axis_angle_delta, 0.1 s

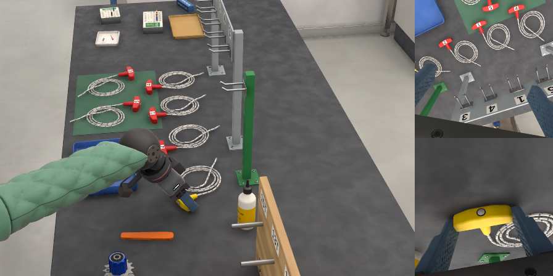R 817 342 18, 23 45 -86, -89 45 0, 64. L 588 649 459, 0 0 -100, 0 100 0, 110. Camera 1405 -657 968, -39 73 -56, 89 46 -1

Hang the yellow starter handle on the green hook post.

right position: 0.0 0.0 1.1; rotation: 0.35 0.34 -0.87 4.6; gripper: 5.4
left position: 0.0 0.0 0.0; rotation: 0.66 -0.75 0.00 0.1
